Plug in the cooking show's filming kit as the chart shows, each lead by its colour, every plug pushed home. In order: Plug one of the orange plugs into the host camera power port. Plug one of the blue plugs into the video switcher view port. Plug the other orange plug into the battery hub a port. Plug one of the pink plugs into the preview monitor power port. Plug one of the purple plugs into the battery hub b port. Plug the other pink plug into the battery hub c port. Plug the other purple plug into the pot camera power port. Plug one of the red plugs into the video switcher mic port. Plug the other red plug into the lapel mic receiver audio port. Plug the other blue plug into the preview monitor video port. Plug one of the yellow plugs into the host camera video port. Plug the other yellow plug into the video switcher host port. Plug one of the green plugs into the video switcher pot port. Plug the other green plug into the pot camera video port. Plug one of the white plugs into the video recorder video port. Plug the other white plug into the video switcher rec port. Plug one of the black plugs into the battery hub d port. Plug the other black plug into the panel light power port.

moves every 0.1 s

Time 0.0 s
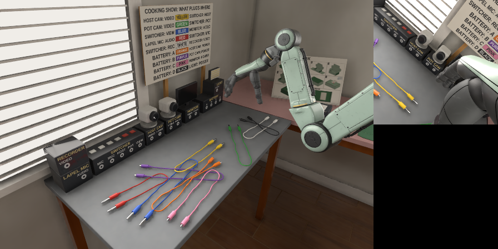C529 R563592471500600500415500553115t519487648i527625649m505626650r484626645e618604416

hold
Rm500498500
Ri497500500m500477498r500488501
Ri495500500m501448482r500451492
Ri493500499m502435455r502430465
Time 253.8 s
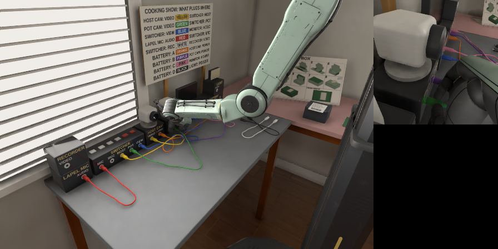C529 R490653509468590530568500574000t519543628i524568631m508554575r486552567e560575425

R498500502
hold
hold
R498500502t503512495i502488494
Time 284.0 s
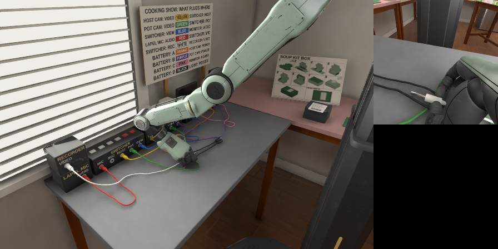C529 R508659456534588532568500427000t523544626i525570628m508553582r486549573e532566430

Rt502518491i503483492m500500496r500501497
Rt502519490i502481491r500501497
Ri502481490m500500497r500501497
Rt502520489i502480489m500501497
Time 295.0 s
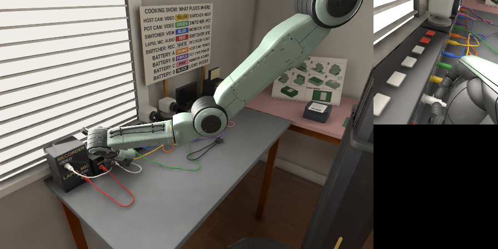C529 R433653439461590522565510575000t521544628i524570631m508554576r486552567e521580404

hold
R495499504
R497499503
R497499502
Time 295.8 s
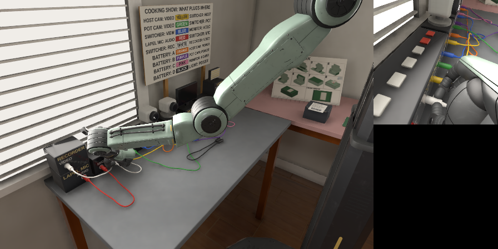C529 R433653439461589522565510575000t520544628i524570631m508554576r486552567e521581404

Rt500499500i500501500
Rt500499500
Rt500499500i500501500
R500499501t500499500i500501500
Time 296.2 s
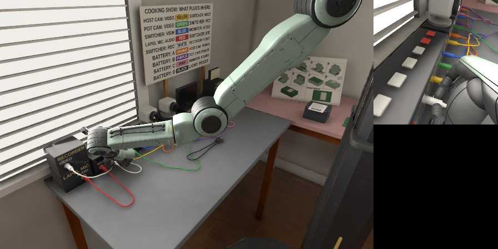C529 R433653439461589522565510575001t520542629i524571631m508554576r486552567e522581404

R501494500t500495500i499505500m500500501r500500501
R503488498t501493500i499508500m500499506r500498505
R506481494t502494500i500505500m500498509r500496508
R510478492m500498509r500497508
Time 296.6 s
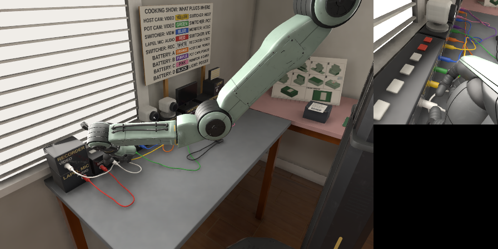C529 R435646438460589521565511575010t521536628i524578631m508552583r486549573e525583404

R510482492m499500507r500499507
R508488493m499501505r500500505
R504494496
hold
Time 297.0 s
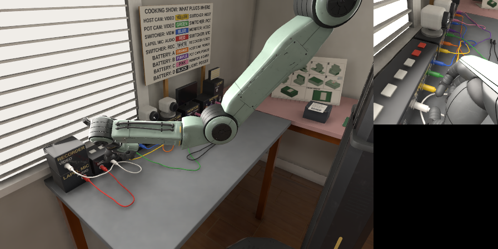C529 R438642435460589521565511575011t522535628i524578631m508553589r486549579e529587403

hold
Rm500500501
R500499500
R500495500e500496500
R500488500e500489500
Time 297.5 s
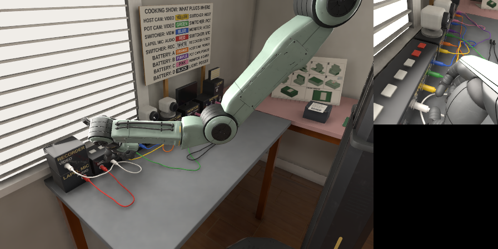C529 R437641435461589522565511575011t522535628i524578631m507553590r486549579e529586403

R500482500e500482500
R501476500e500480500
R501475500e500480500
R500477500e500480500
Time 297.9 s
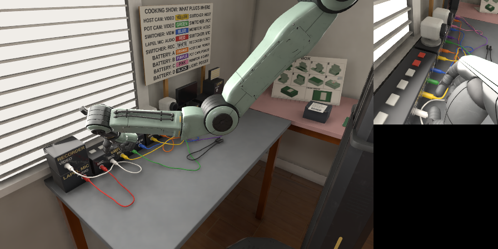C529 R438631435460589522565511575011t522535628i524578631m508553590r486549579e529578403

R500480501e499480500
R500481501e500480500
R500481500e500480500
R500481500e500480500
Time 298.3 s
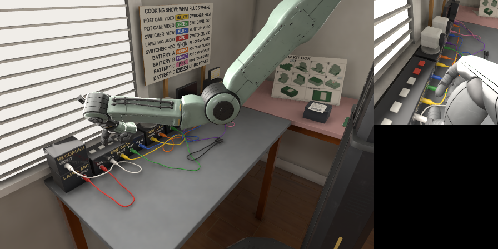C529 R438622436461589522565511575011t522535628i524578631m508553590r486549579e529568403

R500483500e500480500
R500488500e500482500
hold
hold
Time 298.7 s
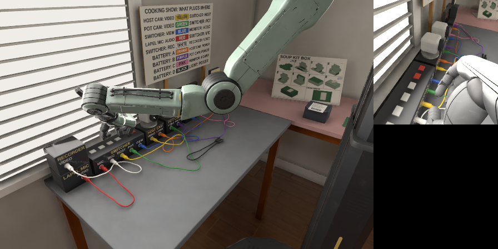C529 R438616435460589521565511575011t522535628i524578631m507553590r486549579e529561403

hold
hold
R505501502500495500500
R510502504501489501500
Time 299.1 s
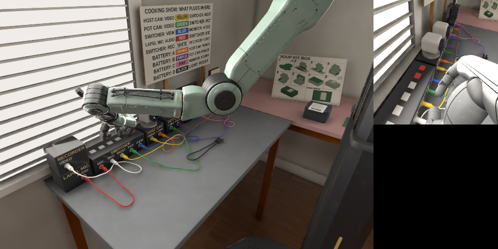C529 R438617436460589520563511577011t522535628i524578631m508553590r486549579e531563403

R515503507501483502500
R519504508501478502500
R521505509501475502500
R521505510501473502500
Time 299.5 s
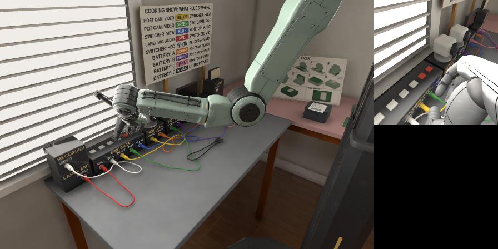C529 R446619439454588507535511593011t522535628i524578631m508553590r486549579e551574406

R521505510501472502500
R521505511500472502500
R520505511500472503500
R519505510500474503500
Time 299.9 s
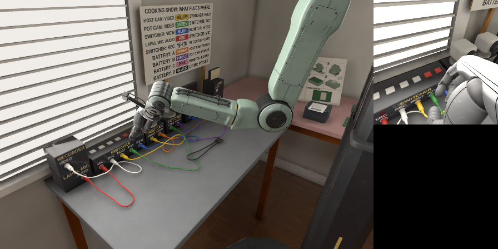C529 R455621442453587487492511599011t522535628i524578631m508553590r486549579e573580409

R519504509500476502500
R517504508499478502500
R516504508499480502500
R516504509500480502500
